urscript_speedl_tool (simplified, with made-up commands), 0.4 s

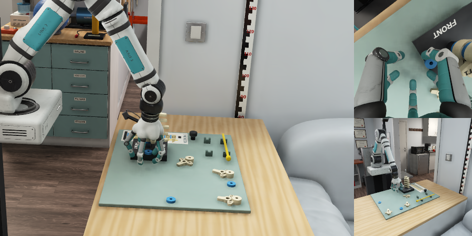R -70 750 1630, -9 98 17, 99 7 8, 68, tips 0 -42 147, 40 -13 147, 25 34 146, -25 34 146, -40 -13 147. Base. Camera 802, 2 35 94, 100 -6 0

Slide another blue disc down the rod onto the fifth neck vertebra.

speedl(in_tool([0.020, 0.010, 0.003, 0.00, 0.00, 0.00]), a=5)
rq_move(144)
set_thumb([0.000, 0.000, 0.000])
set_index([0.000, 0.000, 0.000])
set_middle([0.000, 0.000, 0.000])
set_ring([0.000, 0.000, 0.000])
set_little([0.000, 0.000, 0.000])
set_base([0.000, 0.000, 0.000])
